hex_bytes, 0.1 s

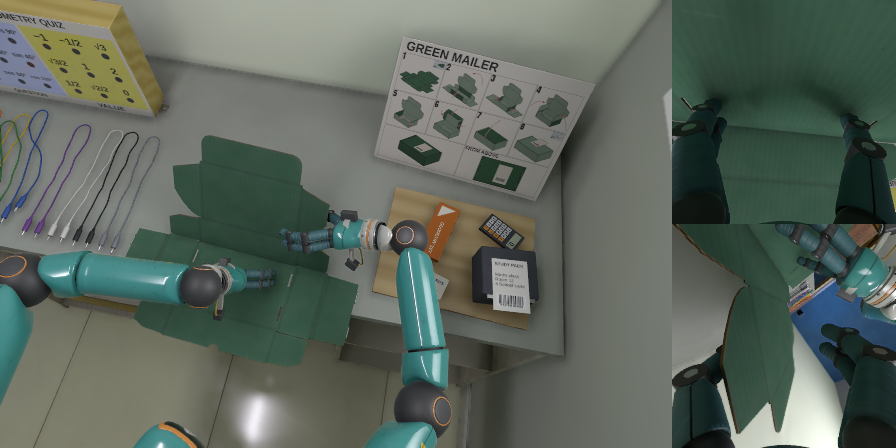R -56 875 397, -91 33 25, -40 -53 -75, 81, tips 0 -50 145, 12 48 146, -12 48 146. L -192 996 338, 10 90 42, -98 2 18, 126, tips 0 74 146, 12 -75 146, -12 -74 146. Base. Camera 1855, 2 91 42, 100 -3 0

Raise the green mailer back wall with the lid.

84A7BF72587888D7C45AD8008008008008008008008008007F27FC7FF7EF8E2801136800800800800800800800800800800800800
